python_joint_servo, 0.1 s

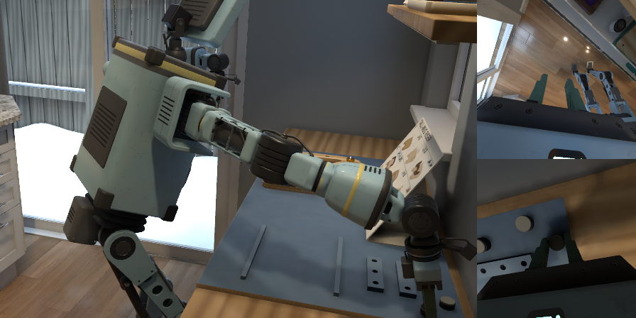R joints 95 91 -92 45 -76 63 -5, 293 -864 38, 18 -18 -97, -69 -73 0, 31. L joints 123 68 -94 121 97 -94 -149, 407 324 155, 0 1 -100, -37 -93 -1, 35. Torso joints 451. Base. Camera -507 -1392 638, 49 81 -33, 86 -50 5
right.servo_j([1.658, 1.585, -1.609, 0.782, -1.320, 1.092, -0.079])
right.gripper.move(0.031)
left.servo_j([2.147, 1.187, -1.634, 2.108, 1.700, -1.646, -2.599])
left.gripper.move(0.035)
torso.move(0.451)
base.move(0.000, 0.000, 0.000)

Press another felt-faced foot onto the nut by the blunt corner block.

right.servo_j([1.714, 1.663, -1.501, 0.907, -1.459, 1.201, -0.004])
right.gripper.move(0.000)
left.servo_j([2.147, 1.189, -1.634, 2.110, 1.700, -1.646, -2.600])
